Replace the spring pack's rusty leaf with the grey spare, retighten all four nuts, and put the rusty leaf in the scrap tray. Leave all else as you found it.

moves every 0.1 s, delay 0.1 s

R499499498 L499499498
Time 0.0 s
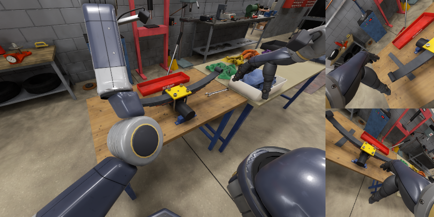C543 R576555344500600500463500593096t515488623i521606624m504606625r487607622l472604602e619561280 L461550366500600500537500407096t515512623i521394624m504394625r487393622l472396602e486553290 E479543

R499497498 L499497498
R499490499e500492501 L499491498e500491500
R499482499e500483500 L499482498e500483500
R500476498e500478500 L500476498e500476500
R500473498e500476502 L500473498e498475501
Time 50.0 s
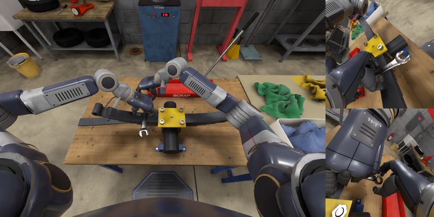C556 R481622355490600500404491526041t515519624i524575625m506575625r490540566l479539560e574594311 L481623328497600500400497500018t517477606i517430608m506457574r490460566l479461560e389563294 E500556

Rm500495500
Rt500504500i500495500m500495500
Rt500504500m500495500
Rt500504500i500495500m500495500
Rt500504500i500495500m500495500
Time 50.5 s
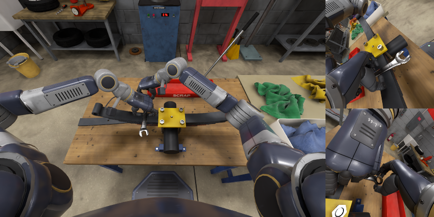C556 R481622355490600500404491526027t515525624i524567625m506567625r490540566l479539560e574594311 L481623328497600500400497500018t517477606i517430608m506457574r490460566l479461560e389563294 E500556

Rt500505500i500495500m500498500
Rt500499500i500495500m500501500
Rt500505499i499498500m500497499
Rt501513496i498495498m500493497r500500498l500501498
Rt502519495i498494498m499491497r500500497l501500497
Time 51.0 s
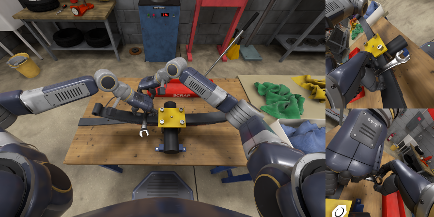C556 R481622355490600500404491526023t515527624i524564626m506564625r490540565l478539559e574594311 L481623328497600500400497500018t517477606i517430608m506457574r490460566l479461560e389563294 E500556

Ri499493497l501501497
Ri499492498r500500497l501501497
R500499502m500493498r500500497 L500499502
R500499508i499491498l500500498 L500499507
R500499513t501515496r500500497l500500498 L500499511e503499505
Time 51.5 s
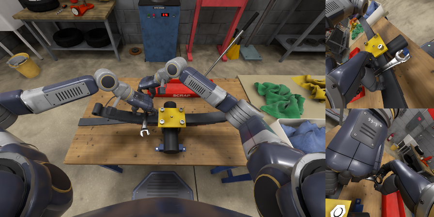C556 R481622357490600500404491525020t515529624i524564626m506563625r490540561l479540555e574593311 L481623329497600500400497500018t517477606i517430608m506457574r490460566l479461560e390563294 E500556

R500499515500501500500t501517495i498490497l500500498 L499499513500501499500e504501505
R500499512m500493497r500501497l500501498 L499501512
R500499509t502517495l500501498 L499505508
R500499505l500501498 L500509504
Rr499501499 L500511501
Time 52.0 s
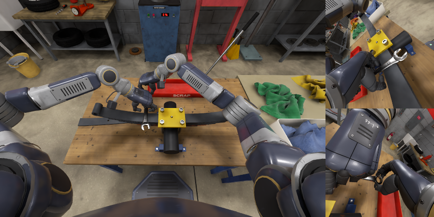C556 R481622363491600500404491526020t514529624i524564626m506563625r490541557l478541552e571591313 L480624335498600499400498501018t517477606i517430608m506457574r490460566l479461560e391564296 E500556

L500509499
L500504498
Rr500501499
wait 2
Rt502514496i499492497m500494498r500501499 Lt501495500i500505500
Rt502513497m500495499
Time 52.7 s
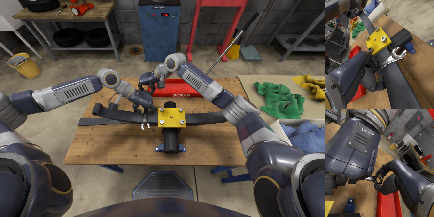C556 R481622363490600500404491526020t515528624i524564625m506563625r490542556l478541551e571591313 L480627335498600500400498501017t517476606i517430608m506457573r490460566l479461560e391567296 E500556

Rt502511497i499493498m500496499
Lt500498500i500505500
Rt501510497i499494498 Lt500499500i501505500
Rm501497498 Lt500498500i501505500
Rt501509498 Lt500497500i500500499
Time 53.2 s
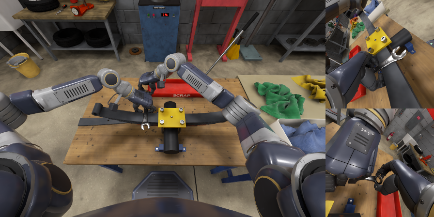C556 R481622363490600500404491526021t515528624i524564625m506563625r490543556l478541551e571591313 L480627335498600500400498501009t517471606i518437608m506457573r490460566l479461560e391567296 E500556

Lt500496500
Li499498500
Rm500497499 Lt500497500
R501499499 Lt500497500
Rt501509498 Lt500497500
hold
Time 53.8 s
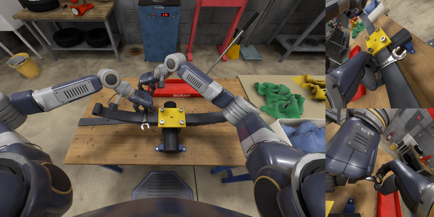C556 R481622363491600500404491526021t515528624i524564625m506563625r490543556l478541551e571591313 L480627335498600500400498501005t517466607i517436608m506457573r490460566l479461560e391567296 E500556

hold
Lt500499500
Lt500502500i500501500
Rt501508499i498495499 Lt500501499i500503499r500500499
Lt501498498i501506498m500500498r500500497l500500498
Rt501508498 Lt501495497i501507497m500500497l501500497
L500500499m500500497r500500497
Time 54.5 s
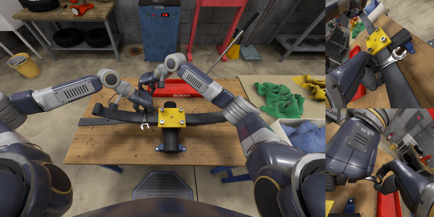C556 R481622363490600500404491526021t515528625i523564625m506563625r490543556l478541551e571591313 L480627335498600500400498501001t518464605i518440607m506457571r490460564l479461558e391567296 E500556

R501496499 L500496499t500496498i501505498m500500497r500500497l501499497
R501490499 L501489499m500500497r500500497
R504483499501501500500e504491504 L503483499501501499500t500497499m500500497r500500497l500500498e501491503
R510479499502503500500e509490503 L507480500502503499500t500496499i500503499m500500497r500500497l500500498
R522479501503507499500e518493498 L516481503503507499500i500503499m500500497l500500498
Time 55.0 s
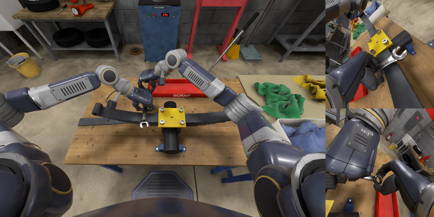C556 R482616363490600501404491527021t516528624i523564625m506563625r490543556l478541551e572589314 L481622335499600501400499502000t518461605i519443606m506457567r490460560l479460555e391564296 E500556

R537482503505512498500e527497492 L527486506505512498500t500496498i500503499m500500497r500499497l500499498
R547484504507515497500e533499487 L534490508507514497500t500496498i500503499m500499498l500499498
R549484503507515497500t500510498i499493498e533500484 L536492509508515497500
R549484502507515497500t500511497m500496499e531500483 L535492509508516497500i500503500m500499499r499499499l500499499
R548485501507516497500i499492498e529500482 L534491508508516497500t500496499l500499499
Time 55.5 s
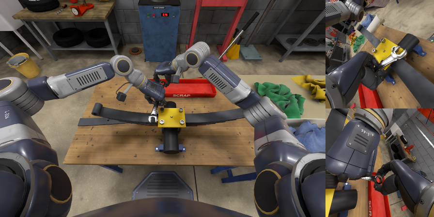C556 R506606366497599515415490551021t515528624i523564625m506563625r490543556l478541551e590587306 L498616341506599513404502529000t518459604i519446606m506455563r490459557l478459552e403564308 E500556

R544485500507515497500t500511497 L533491508507515497500r499498499
R540486499507513497500 L530492507507513497500i501503499
R529490499505510497500 L521495505505509498500t501495498i501504498
R513495499 L510497502503504499500
R502498499
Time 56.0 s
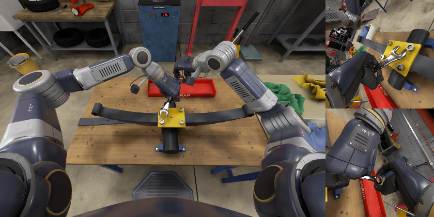C556 R525600367506597525427487567021t515528624i524564625m506563625r490543556l478541551e599588299 L512613345513597521412501548000t518458605i519446607m506455563r490457556l478458551e415565315 E500556

Rt501509498i499494498m500497499 Li500504498
Rt500508498m500498499 L499499499500500500500
hold
R500500499 L500499499
hold
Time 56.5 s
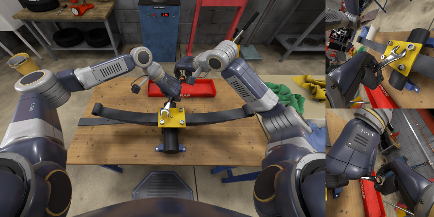C556 R525600367506597525427487567021t515528624i524564625m506563625r490543556l478541551e600588299 L512613345513597521413501549000t518458605i519447607m506455563r490457556l478458551e415565315 E500556

hold
L498499499
L498499498
R499499499
hold
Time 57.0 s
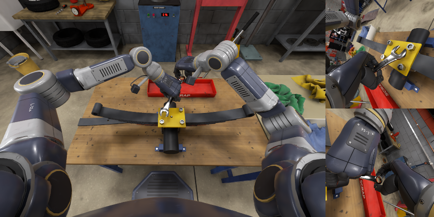C556 R525600367506597525427487567021t515528624i524564625m506563625r490543556l478541551e600588299 L512612345513597521413501548000t518458605i519447607m506455563r490457556l478458551e415566315 E500556

L499499499
R500501499501501500500 L499500499
R500506498501502500500 L498506499501502500500e501502500
R500510497502503500500 L498512499502503500500e500505499
R500510496 L499512497501502499500e500507499
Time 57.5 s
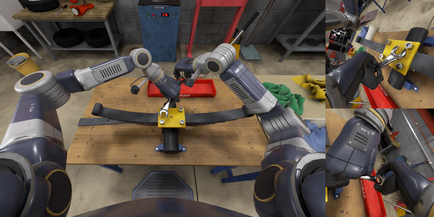C556 R525603367507596526429486569021t515528624i524564625m506563625r490543556l478541551e600590298 L511616345514597522414501551000t518458605i519447607m506455563r490457556l478458551e415567315 E500556

R499509493 L499509494
R499505492 L499504492
R499502493 L499501493
R498500496 L498500496
R495499500500499500500 L496499500500499500500
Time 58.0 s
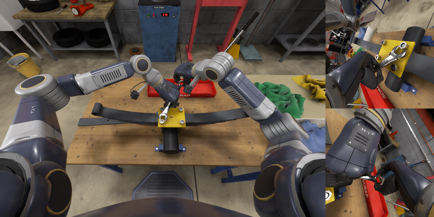C556 R524605364507596527429486569021t515528624i524564625m506563625r490543556l478541551e600592296 L511618343515596522414501551000t518458605i519447607m506455563r490457556l478458551e413568314 E500556

R490499504500496500500 L493498501500496500500
R486499505500493500500 L491498501500493500500
R485499504500491500500e495493509 L491499501500492500500
R485500503500491500500e494493509 L491499500500491500500
R485500502500491500500e494495508 L492499499500491500500
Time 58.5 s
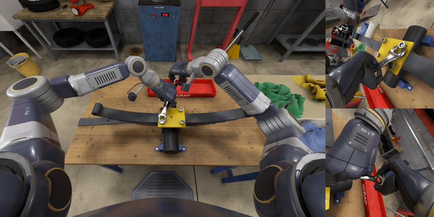C556 R517606367504596527421486559021t514528624i524564625m506564625r490543556l478541551e597590300 L507618344512596524408501540000t518457605i519446607m506455563r490457556l478458551e409568311 E500556

R486500501500491500500t501508499 L493500498500491500500
R490499499500494500500 L495500497500494500500
R496499497500497500500 L499499496500497500500
R500500494 L501500494
R501501493 L501500493
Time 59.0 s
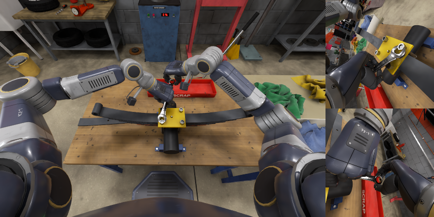C556 R513606366501596527415487551021t515528625i524564625m506564625r490543556l478541551e596589302 L505619342509596525405501531000t518458605i519447607m506455563r490457556l478458551e406567309 E500556

R501500495 L501500495
hold
hold
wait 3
L501498498
hold
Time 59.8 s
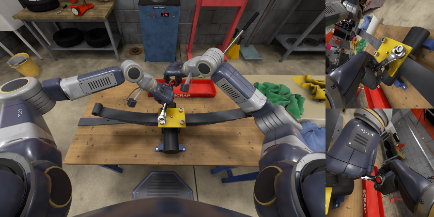C556 R513606365501596527415487551021t515528625i524564625m506563625r490543556l478541551e596590301 L505619341509597525405501531000t518458605i519447607m506455563r490457556l478458551e406567309 E500556

hold
hold
R500500496 L500500496
R499501494501499500500 L500500494500499500500e499496500
R494501497501496500500 L497500495500496500500
R488500500500493500500 L494499498501493500500
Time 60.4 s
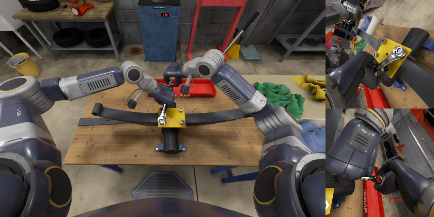C556 R512606364500596528414486549021t515528625i524564625m506563625r490543556l478541551e596590301 L505619340509597525404501528000t518458606i519447607m506455563r490457556l478458551e405565309 E500556

R485499502500491500500 L493499500501491500500
R483499501500490501500t502510497i500496499m500499500 L492499500500490500500
R475499501500486501500t503514496i500499500 L489499500500487500500
R468499501500483500500t503517496m499499500 L486499499500483500500i501505498e490486493
R465498499500482500500i500499500m500496498 L484499498500482500500e491484493
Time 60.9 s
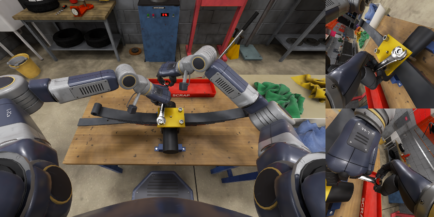C556 R502607366495596526405487529023t514523625i523560624m506562625r490543556l478541551e589588307 L499619341502596526400501505000t518458606i519447607m506455563r490457556l478458551e399561306 E500556

R465498497501481501500i500499500 L484499497500482500500e492485493
R466499494501481501500 L486499496500482500500t501495497
R468498492500481501500m500497499 L487499495500482499500
R470498490500481501500 L487499493500482500500
R472499489500482500500i499496499m499495499e477493511 L488499492500482500500
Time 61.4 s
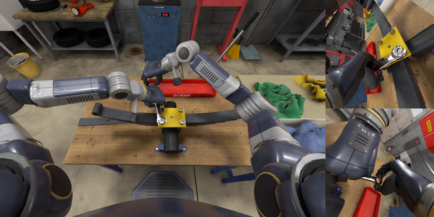C556 R485606363485596523401486493021t515527625i524563625m507563625r490543556l478541551e578585314 L492619339493596526404501471000t518458606i519447607m506455563r490457556l478458551e395556301 E500556

R474499487500483500500i499495498e477492510 L490499492500482500500
R477499487500484500500e478494508 L491499493500483500500
R489499493500492501500 L496499496500492500500
R501499500500501501500 L501499500500501500500
R505499502
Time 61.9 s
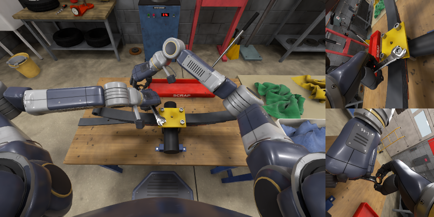C556 R476606359480596519405486474020t515528625i524564625m506562625r490543556l478541551e570583317 L488619337489596524412501453000t518458606i519447607m506455563r490457556l478458551e394559300 E500556

R503500500500502500500t502510498i499495499m500497499 L502499500
R500499500 L500499500
R498499501 L499498501
R497498502 L497498502
R496497503t502509498i499496499m500498499 L496498503
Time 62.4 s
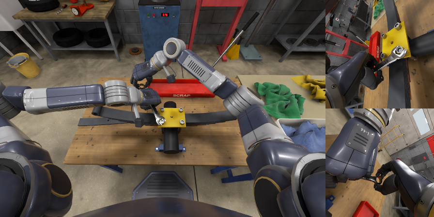C556 R475606360481596519404486476021t515528625i524564625m506562625r490543556l478541551e570583317 L487619338489596524412501453000t518458606i519447607m506455563r490457556l478458551e394558299 E500556

R495497505m500497499 L495497504
R495495506t502510497i499495498m500497498 L495495505
R494492505t502512497i499494498m500496498e495497501 L494492506e497489497
R494489505e491490505 L494489505
R496486504 L496485503
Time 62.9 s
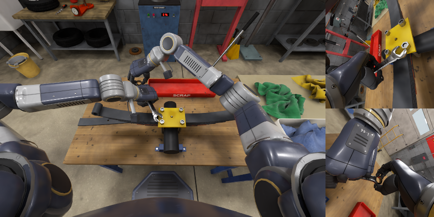C556 R472603364481596519404486476020t515528624i524564625m506562625r490543556l478541551e565579319 L484616341489596524411501453000t518458606i519447607m506455563r490457556l478458551e392554297 E500556

R500485501t501510498i499495499 L500485501500501500500
R513491502501505500500t501509498m500497499 L509490500500505500500
R527497504501511500500t501508498 L518496500500510500500
R537500504500514500500i499495499 L525499500500514500500
R542500504500516500500e535506488 L529500500500516500500
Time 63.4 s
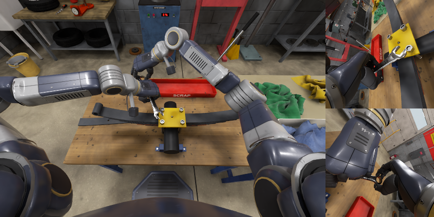C556 R482599366484596523402486489021t515528624i524564625m506562625r490543556l478541551e573579318 L490612342492597525406501466000t518458606i519447607m506455563r490457556l478458551e395552301 E500556

R545500504500517500500e536506485 L530500501500517500500
R547500503500518500500t501510498e535507482 L531500501500518500500
R548500502500519500500t502511497i499494498m500496498e534507480 L531500500501519500500
R548500501500519500500t502512497e531507479 L531500500501519500500
R547500500500518500500e528506478 L531499501500519500500
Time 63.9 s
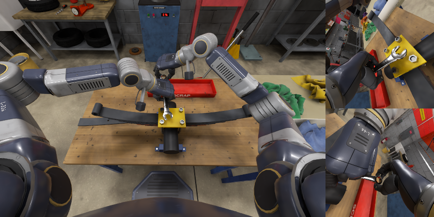C556 R508599369492596527404486524020t515528624i524564625m506562624r490543556l478541551e593583307 L507612343501596527400501500000t518458606i519447607m506455563r490457556l478458551e406556311 E500556

R547500499499518500500e526505477 L532499501500519500500
R547500498499519500500t501510498m501497499e524505477 L532500501500518500500
R547500497500518499500t501508498i499495499 L531500501500518499500
R544500497500517499500t501509498 L529500502501518499500
R541500496500517499500t501509498m500497499 L527499502501517500500e533508511
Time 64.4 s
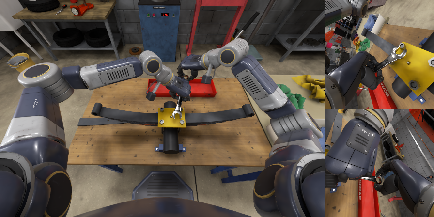C556 R534600368502596527418486555021t515528624i524564625m506562625r490543556l478541551e606587293 L525613344510596524406501535000t518458606i519447607m506455563r490457556l478458551e423563319 E500556

R535500495500515500500t501510498m500496499 L523499501500514500500e531504509
R528500495500511500500i499494498 L519499500500511500500e525503506
R516500497500506499500t501511497 L511499500501507500500
R505499499500503499500
hold
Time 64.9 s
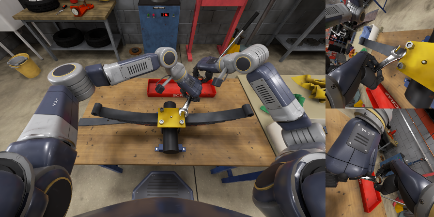C556 R547600367506596527429486569020t515528624i524564625m507562625r490543556l478541551e610589286 L534613345514596523414501551000t518458606i519447607m506455563r490457556l478458551e433564322 E500556

L498499499
hold
hold
R499506498 L500506498
R499512498501499499500 L499512498501500499500
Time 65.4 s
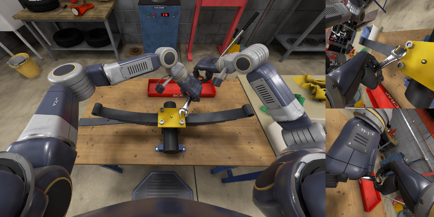C556 R547600367507596527429486569020t515528624i524564625m507562625r490543556l478541551e610589286 L534613345514596523414501551000t518458606i519447607m506455563r490457556l478458551e434565322 E500556

R499511496 L499512496
R499508493 L499509494
R498505492 L499505492
R498502493 L498501493
R497500497 L497499496
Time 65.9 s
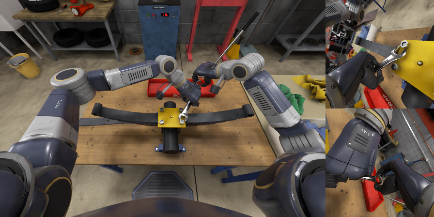C556 R547606364507596528428486568020t515528624i524564625m507562625r490543556l478541551e610593282 L534619343515596523414501551000t518458606i519447607m506455563r490457556l478458551e432568321 E500556

R495499500500499500500 L495499500500499500500
R490499503500496500500 L493499501500496500500
R485499505500493500500 L491499501500492500500
R483499505500491500500e496493512 L490499501500491500500e489493499
R484499503500491500500 L491499500500491500500
